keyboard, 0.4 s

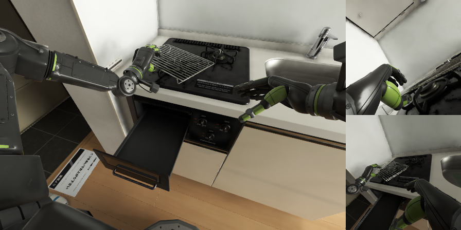R 178 258 295, -75 64 17, 23 1 97, 96, tips 15 -12 123, 21 106 124, 4 106 125, -13 107 122, -28 104 102. L -66 297 613, 33 47 82, -19 88 -43, 31, tips 15 -20 124, 21 -66 125, 6 -66 125, -13 -68 122, -27 -69 110. Camera 576, 0 72 69, 100 0 0

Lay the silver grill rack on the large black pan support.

L> a3 f12 s5 k1 z6 thumb 0 -1 1 middle 0 -1 0 ring 0 -2 0 little 0 -1 -1
